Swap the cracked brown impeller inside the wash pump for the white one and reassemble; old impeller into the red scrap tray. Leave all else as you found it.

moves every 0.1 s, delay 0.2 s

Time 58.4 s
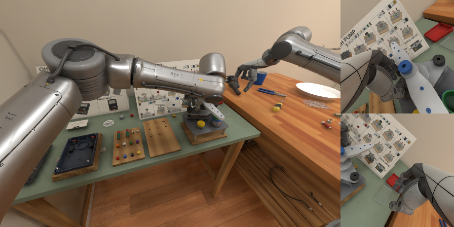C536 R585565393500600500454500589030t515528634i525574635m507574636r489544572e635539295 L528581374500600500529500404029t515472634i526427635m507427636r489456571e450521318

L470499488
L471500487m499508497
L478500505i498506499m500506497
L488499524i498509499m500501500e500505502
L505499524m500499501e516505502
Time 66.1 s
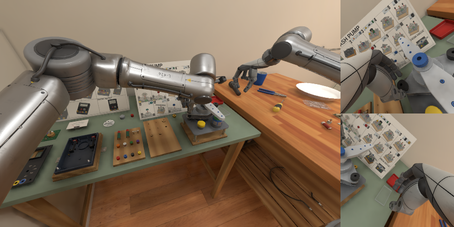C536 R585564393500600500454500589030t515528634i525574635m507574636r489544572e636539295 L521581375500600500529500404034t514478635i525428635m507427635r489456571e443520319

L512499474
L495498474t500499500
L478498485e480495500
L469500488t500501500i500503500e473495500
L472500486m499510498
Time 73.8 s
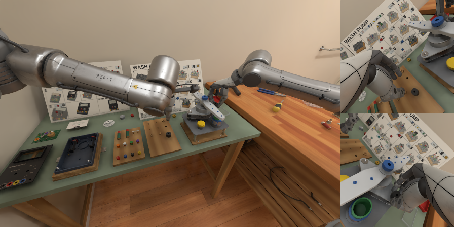C536 R555581382501600499431501572013t516536634i526565635m506566635r489544564e632546303 L496576358501600500509500400029t515472634i526427635m507426635r489457571e411513312

Ri500501500m500501500 L490495505
R499499499500510500500t500501500m500501500
R500499499500528500500t500501499i500502500m500502500
R499499499500541500500t500497499i500505500m500505500
R498499499500546500500t499495499i499507500m500506500r500499502
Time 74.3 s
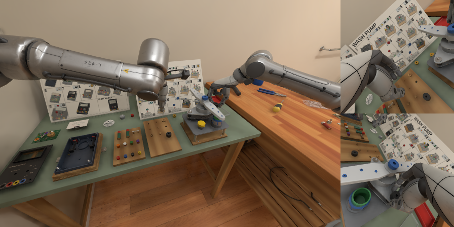C536 R555581382500600500418500558017t516533634i527566635m506567635r489544566e632547303 L491570363501600500509500400029t515472634i526427635m507426635r489457571e407511309

R505499496501537500500t499494500m501504500r500499504
R519499492501519500500t500497500i499503500m501502500
R518499490t500500501r500500503
R497499493i500497500e499497501
R477499492i499493500e491503514
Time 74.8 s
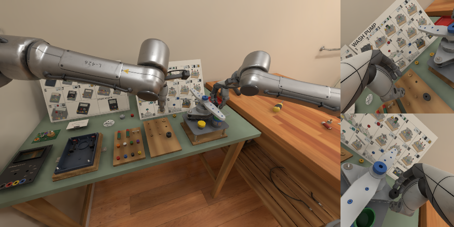C536 R557581382500600500469500595030t515527634i526574635m506573635r489543569e634545300 L491570363500600500509500400029t515472634i526427635m507426635r489457571e407511309

R468499487i500491499
R471499494i500490499
R477500514i500497499m501493498
R492499525500500500500i500501500m501494498
R509499517i501505501m500499500
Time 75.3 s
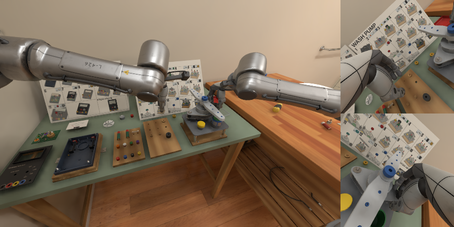C536 R552581378500600500470500596032t515528635i525573635m506580637r489543571e631546303 L491571363500600500509500400029t515472634i526427635m507426635r489457571e407511309

R523499508
R529498509
R529499504t501506499
R522501484t502509498
R507499473t501503499
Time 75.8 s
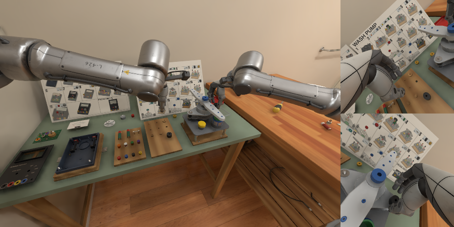C536 R556581387500600500471500596036t514521635i526573636m507573635r489543571e631548306 L491571363501600500509500400029t515472634i526427635m507426635r489457571e408511310

R487497480
R473497489t500499501
R466499487i501493499
R471499494t500499500i500492498
R477499514i500497499e480506525
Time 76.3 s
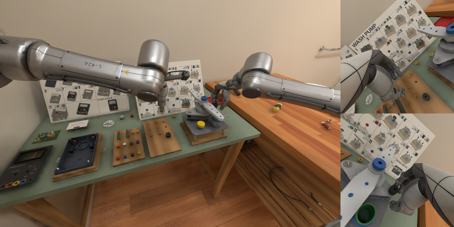C536 R558581380500600501471499596031t515529634i525580637m507573635r489543571e633546301 L491571363500600500509500400029t515472634i526427635m507426635r489457571e406511309

R493499524i499500500m501495498e483506520
R509499517i500503501m500499500e498502503
R523499509
R528498510m500501500
R527499503t501507499
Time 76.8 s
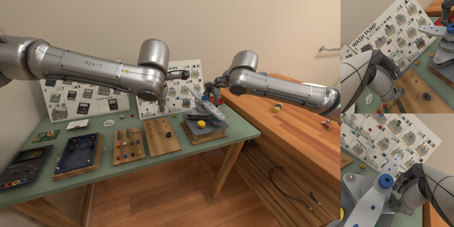C536 R549581385500600500470500596028t515528634i525572635m507573635r489543571e628548308 L491571363500600500509500400029t515472634i526427635m507426635r489457571e407511309

R522500484t502509499
R507498473t501504500
R487497480t500501500
R473498489t500499500
R466500487i501493499
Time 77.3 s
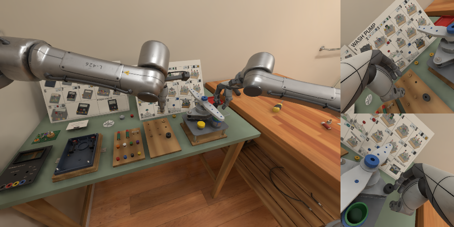C536 R561582381500600500470499596028t515529634i525574636m507574635r489543571e635545298 L491571363500600500509500400029t515472634i526427635m507427635r489457571e407511309

R471499495i501492498m500499500
R478499514i500497499m500493499
R493498524i501500500m500495499
R510499517i500503501m500499500
R523499509
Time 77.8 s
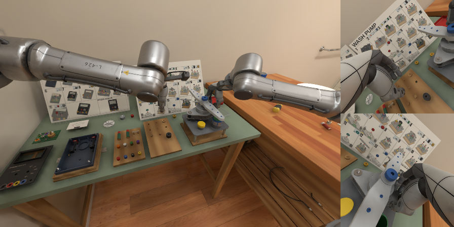C536 R549582381500600500471500596028t515528634i525571634m507574635r489543571e629549307 L491571363500600500509500400029t515472634i526427635m507427635r489457571e407511309

R528498510m500501500
R527500504
R522501484t501508499e516490477
R507499473e513489480
R487496480t500501500
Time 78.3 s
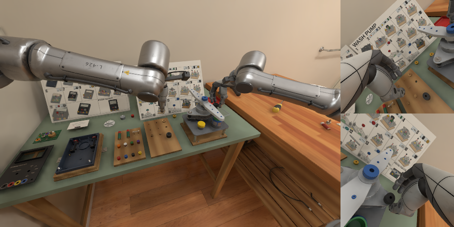C536 R558582387500600500471500596032t514526634i525574635m507573635r489543571e631548304 L491571363500600500509500400029t515472634i526427635m507427635r489457571e407511310

R473497489t500499500
R467499487i501493499
R478499490i501492499
R496499502m501493499
R508498512i500500499m500492498
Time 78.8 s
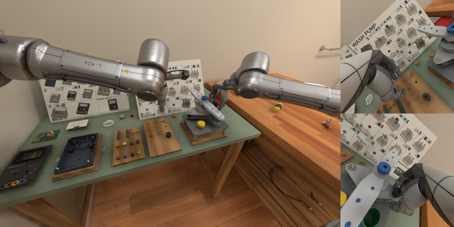C536 R553581378500600501471499596033t515528634i525575636m506580636r489543571e633546302 L491571363500600500509500400029t515472634i526427635m507427635r489457571e407511309

R510499512i500501500m500493498
R506499508m499494498
Rm500499500
Rm500502500
Rm500503501
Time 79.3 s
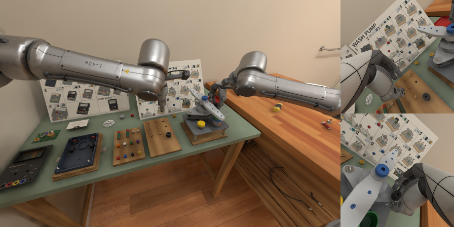C536 R555581382500600500470500595028t515528634i526573635m507571634r489543571e632546303 L491571363500600500509500400029t515472634i526427635m507427635r489457571e407511309

hold
R507499496
R521499492
R517498491
R496499493
